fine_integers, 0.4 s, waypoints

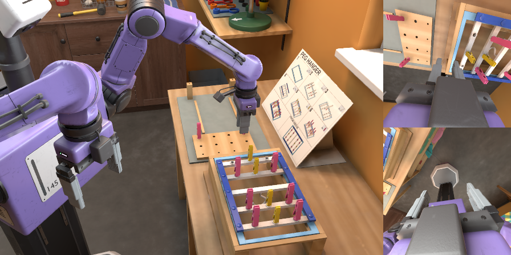R 346 -97 424, 0 0 -100, 0 -100 0, 94. L 407 469 206, 0 -1 -100, 62 -78 1, 28. Base. Camera 751 -411 910, -42 68 -60, 86 51 -2
34567,-9706,42427,-31406,-1,-9,9400,40750,46897,20556,29574,10347,-43,2797,0,0,0

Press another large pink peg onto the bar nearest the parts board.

34555,-9680,42426,-31414,0,-6,9400,34727,63872,14921,29676,10321,-29,2797,-2,-2,-1
